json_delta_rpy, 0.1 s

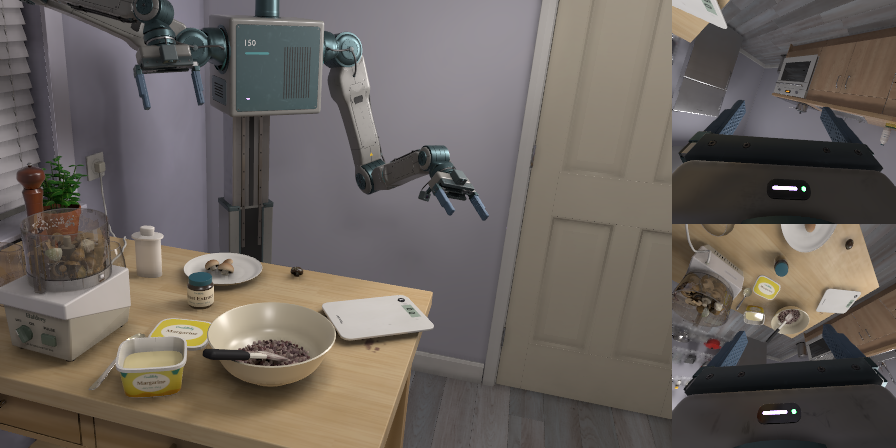R 439 -382 457, 45 7 -89, -6 100 4, 110. L 674 294 196, 88 -10 -46, -1 97 -24, 110. Camera 1822 -745 691, -82 47 -34, 48 88 5

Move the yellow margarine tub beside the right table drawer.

{"right": {"position": {"x": 0.4, "y": -0.1, "z": -0.1}}, "left": {"position": {"x": 7.5, "y": -21.7, "z": -13.9}, "rotation": {"roll": -8.4, "pitch": 6.4, "yaw": 2.4}}}
